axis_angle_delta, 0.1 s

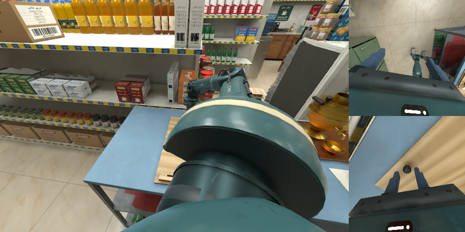R 277 -728 860, 0 0 -100, -98 20 0, 39. L 452 369 1133, 0 0 -100, 0 -100 0, 110. Base. Head -63 38. Camera 69 -77 1383, 36 -70 -62, -89 -46 0

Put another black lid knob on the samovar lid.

right position: 0.1 0.0 -0.4; rotation: -0.04 -0.33 -0.94 0.1
left position: 0.0 0.0 0.0
base: 0.0 0.0 0.0
head: 0.1 0.0
